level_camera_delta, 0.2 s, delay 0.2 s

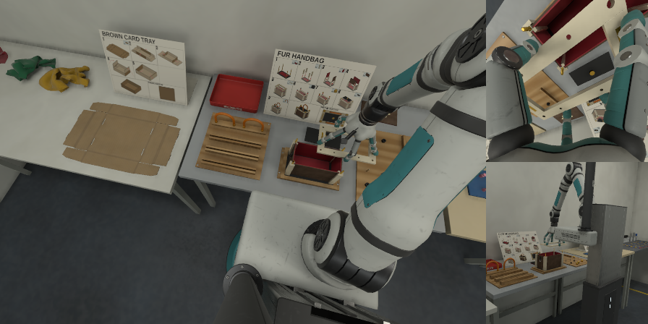R 398 745 405, 1 100 1, 22 -1 98, 130, tips 0 -77 147, 104 -34 137, 42 58 147, -42 58 147, -102 -33 139. Base. Camera 938, 0 92 39, 100 0 0

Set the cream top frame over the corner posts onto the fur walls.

R414512477500500501485t500516501i494502504m494487500r504486501l501501501
